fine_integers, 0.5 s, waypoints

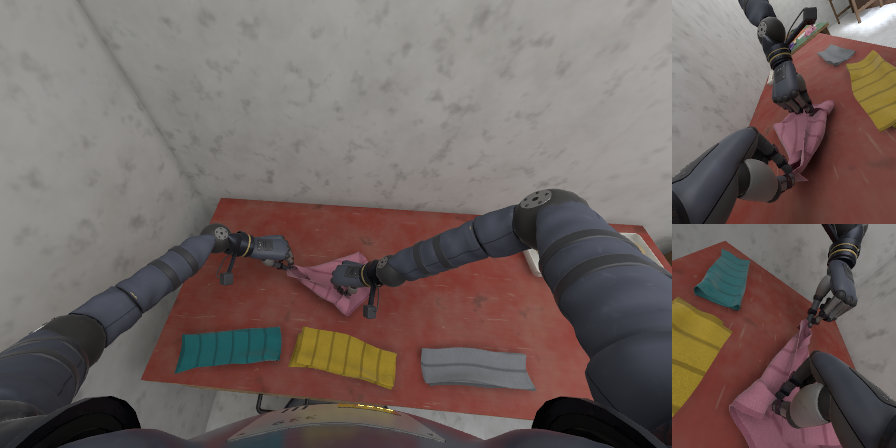R 425 -21 837, 1 2 -100, 37 93 3, 0, tips 16 38 125, 17 52 126, 6 44 63, -10 41 57, -22 41 51. L 483 145 879, 4 -21 -98, -16 96 -21, 0, tips 15 -41 125, 17 -56 126, 7 -45 63, -10 -43 56, -22 -42 50. Base. Head 0 54. Camera 123 0 1596, 58 0 -81, 0 -100 0
42454,-2147,83660,5956,30806,400,0,1566,3816,12491,1688,5224,12587,605,4446,6332,-959,4133,5662,-2168,4116,5137,48334,14535,87930,-2586,30930,-3259,0,1511,-4069,12452,1733,-5552,12579,655,-4494,6272,-1015,-4334,5583,-2175,-4165,5049,0,0,0,6,9485

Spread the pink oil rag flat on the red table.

43126,-3406,87652,5333,30766,1173,41,1801,6370,11417,2125,2647,11312,605,4461,6334,-1075,4368,5536,-2116,4070,5179,48305,14552,89945,-2136,30992,-3267,0,1778,-6499,11385,2031,-3153,11458,655,-4441,6302,-1019,-4301,5579,-2135,-4165,5046,2,0,1,-13,9478
